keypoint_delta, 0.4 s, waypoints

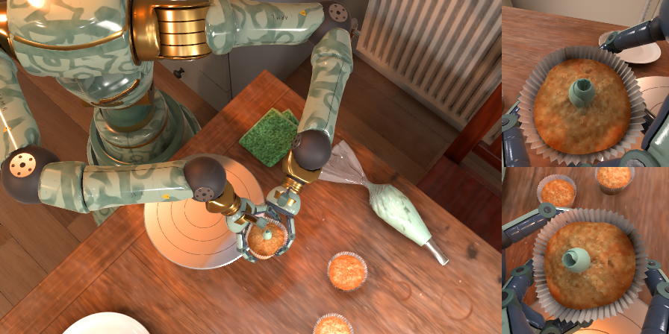R 15 899 232, 53 79 -32, -53 1 -85, 66, tips 0 -39 97, 0 38 97. L 13 901 227, -46 35 -81, -87 0 49, 49, tips 0 29 96, 0 -31 97. Camera 1046, -1 93 37, 100 1 0

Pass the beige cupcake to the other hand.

R500501501487501478513500519t500509500i500492500 L500498500512502493487502508t500498500i500503500
